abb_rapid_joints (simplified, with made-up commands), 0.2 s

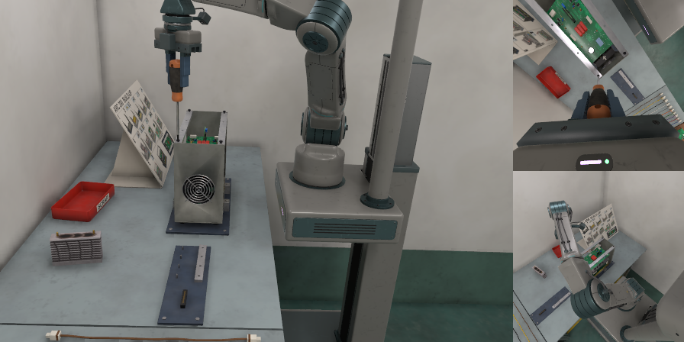R joints 99 -43 72 98 40 96 100, 452 108 405, 0 0 -100, -80 60 0, 31. Torso joints 505. Base. Camera 320 1250 639, -6 -92 -38, -100 4 6
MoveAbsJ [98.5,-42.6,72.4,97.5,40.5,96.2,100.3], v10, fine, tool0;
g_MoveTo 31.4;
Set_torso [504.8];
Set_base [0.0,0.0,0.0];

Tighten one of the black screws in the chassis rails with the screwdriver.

MoveAbsJ [98.7,-42.0,72.4,96.5,39.8,96.9,99.9], v40, fine, tool0;
g_MoveTo 22.0;
Set_base [0.1,0.0,0.0];
